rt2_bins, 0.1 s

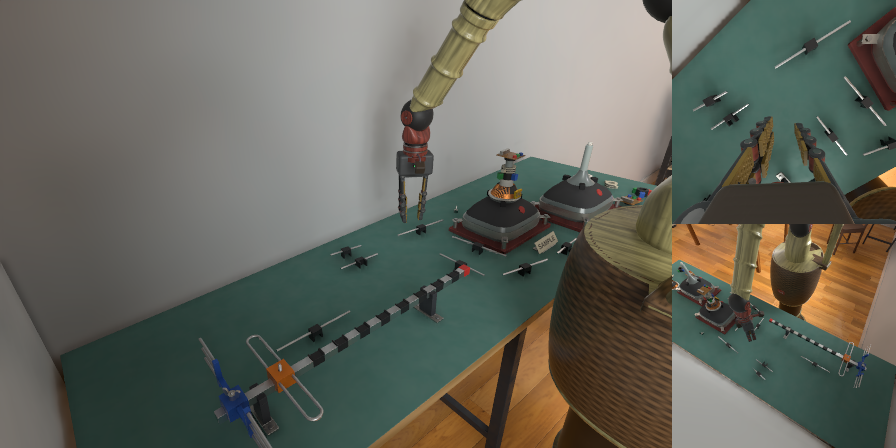R 626 69 917, 0 1 -100, -53 -85 -1, 34. Base. Camera -126 794 1432, 75 -47 -47, -55 -83 -5

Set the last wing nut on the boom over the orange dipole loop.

0 135 110 128 128 129 123 189 128 128 128
